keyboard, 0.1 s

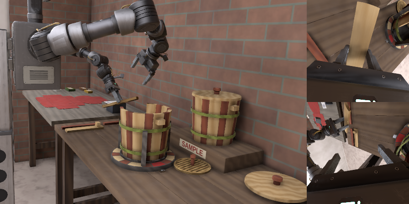R -64 161 1514, -46 77 44, 55 64 -54, 110. L -181 355 1750, 52 79 -32, -22 -23 -95, 49. Base. Camera 1311, 1 20 98, 100 -6 0

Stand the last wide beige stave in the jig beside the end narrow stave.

L> d7 r13 s24 e4 l5 x10
